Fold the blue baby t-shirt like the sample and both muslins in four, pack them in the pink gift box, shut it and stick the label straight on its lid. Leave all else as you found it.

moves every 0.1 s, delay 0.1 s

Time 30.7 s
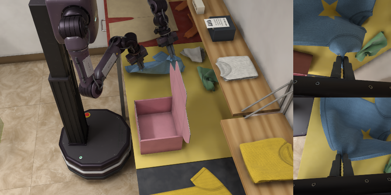C549 R491816580525596512579473555004e431782508 L535810598535586462582492557004e477717684

R513478502501489493500 L504475523499489498500
R515479502500489493500 L504475522499488498500
R516479503496489492500 L503475521499488498500
R518478503494489491500 L503476522498488498500
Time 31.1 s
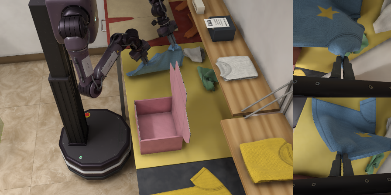C549 R497807582533593517565465567004e431782509 L537799609544584468570490570004e470713692

R520478503494489491500 L504476521498487497500
R522479504494490492500 L503476521498487497500e488491511
R523479504494490492500 L502475521498487497500
R524479504494489491500 L502476520498487497500
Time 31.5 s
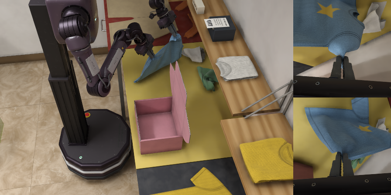C549 R507798584542590515548464580004e442779507 L539788619553581474555490583004e463710698

R525479504494489491500 L502477519499488497500
R525480504494490491500 L503477517498488497500
R525481504493490491500 L503478516498487497500
R525481503493489491500 L502479514498487497500
